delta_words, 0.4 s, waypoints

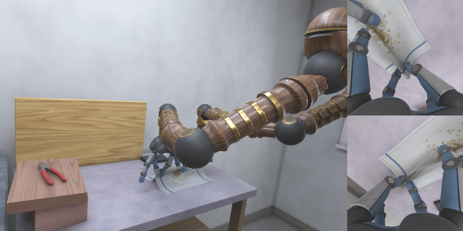R 177 440 1167, 0 100 0, -74 0 67, 0, tips 0 -6 180, 116 0 177, 0 12 179, -124 0 174. L -9 440 1015, 0 100 0, 74 0 -67, 0, tips 0 2 180, 119 0 176, 0 -16 179, -116 0 177. Camera 1385, 2 16 99, 99 -11 0

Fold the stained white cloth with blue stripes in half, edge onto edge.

R right 9 up 43 near 11t500532475i500500500m500455464r495500497 L right 10 up 44 near 11 open 1t500468476i497500501m500544465r500500500
